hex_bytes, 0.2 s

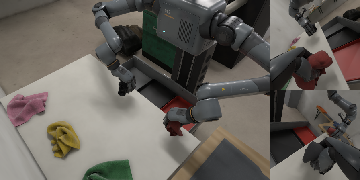R -42 742 697, 1 100 0, 88 -1 -48, 15, tips 16 32 123, 25 64 124, 6 64 124, -14 61 121. L 175 744 468, -1 100 -1, 86 0 -51, 12, tips 18 -33 123, 25 -63 124, 6 -62 124, -14 -59 121. Base. Camera 953, 0 74 67, 100 0 0

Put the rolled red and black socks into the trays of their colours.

82B8257EC80380C824FE78008008008008008008008008008008008008307F67EC7F6811828FFF800800800800800800800800800800800800800800800
